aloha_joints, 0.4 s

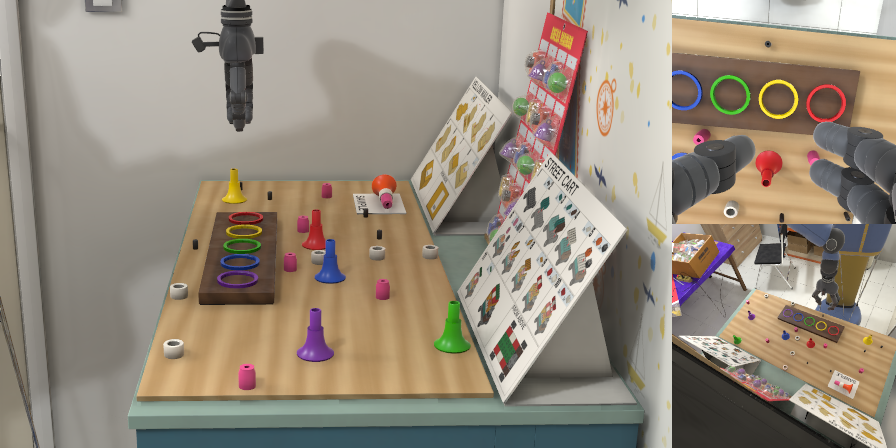R joints 122 27 -121 119 -63 16 100, 655 -90 270, 1 0 -100, 19 98 0, 41, tips 0 -33 176, 15 31 178, -15 31 178. Torso joints 781. Base. Camera 315 -2032 695, 25 92 -31, 96 -26 1
[2.122, 0.477, -2.109, 2.085, -1.107, 0.282, 1.739, 0.27, 0.000, -0.033, 0.176, 0.015, 0.031, 0.178, -0.015, 0.031, 0.178, 0.781, 0.000, 0.000, 0.000]

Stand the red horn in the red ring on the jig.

[2.094, 0.478, -2.128, 2.046, -1.101, 0.264, 1.698, 0.27, 0.000, -0.033, 0.176, 0.015, 0.031, 0.178, -0.015, 0.031, 0.178, 0.780, 0.000, 0.000, 0.000]
